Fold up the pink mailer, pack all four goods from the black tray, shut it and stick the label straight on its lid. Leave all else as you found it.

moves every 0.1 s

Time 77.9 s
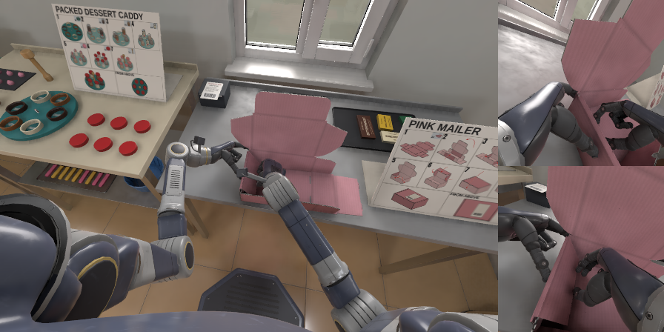C557 R509660341470594519531491595028t510527623i523570625m506570625r490541566l478539559e558634242 L499654353584543467466495406096t513517621i524395624m506394625r490459566l479461559e456632270 E510557

R487506499t506495501 L504502498501496499500
R485506499t508494502 L505502497501496499500t504492503
R485506499500499501500t510493502 L506503497501495500500t505489504
R484506499t513492503i501501501 L507504496501495500500t507487505
R482506498t515492503 L508504495501495499500t508484506
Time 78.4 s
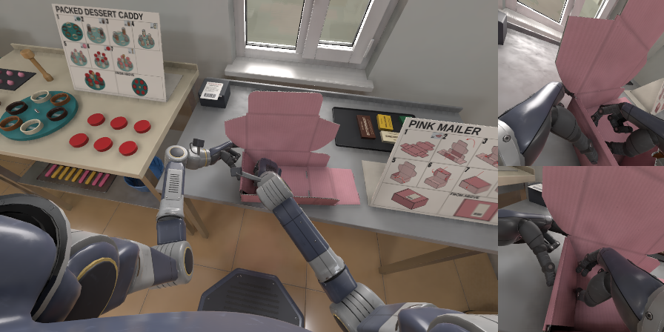C557 R506660342471594518531491595027t505527623i523569625m506570625r490541566l478539559e558633245 L498654354586542472471496404096t511522618i524394624m506394625r490459566l479461559e456632268 E510557

R483507498t518491503 L509504495502495499500t509480507
R484509498t520490502 Lt510478508
R487512498t523489502 L511504496501496500500t510478509
R487514497t525489502i502502500 Lt512481508
R488516497t527489502 Lt511483508
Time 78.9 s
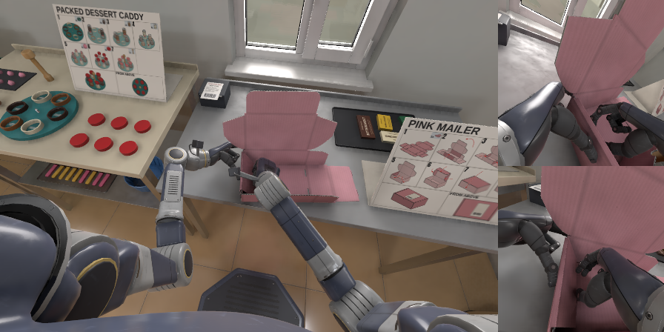C557 R505660343472594519531490595027t505527622i523569625m506570625r490541566l478539559e558633246 L498654354587543473472497404096t511521617i524394624m506394625r490459566l479461559e456633267 E510557

R491515496t528489502 L509503499501497500500t512485507
R494513496t528489503i502503501 L506502501500497500500t512486507
R497511496t528488503 L504500503500497499500t512488506
R499507495t512495503i499498500m500499500 L502496505499497500500t512489505
R508491491t508494501i499498499m500500501 L502489505493495502500t512491505
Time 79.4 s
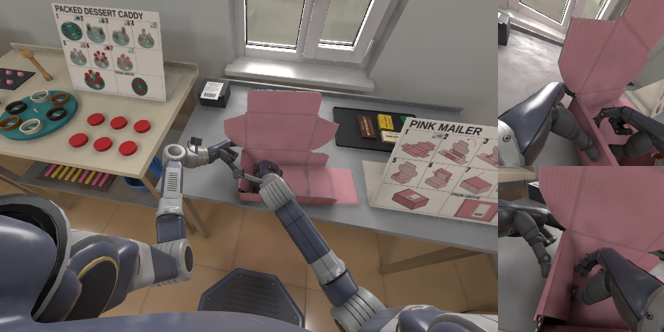C557 R508661340470594518530491595025t517530624i525570626m506569625r490541566l478539559e558633242 L497653355586542471471494404096t513520618i524394624m506394625r490459566l479461559e456632268 E510557

R518478486t504491501 L503481505487493504500t513492504
R528475485t503489502i499500500m500501500 L509480501490488503500t509495502
R531477487t501493501 L514485496496485501500t504499500
R520486492t499497500 L510492495499490500500t500502499
R507495497t498500500 Lt496501500
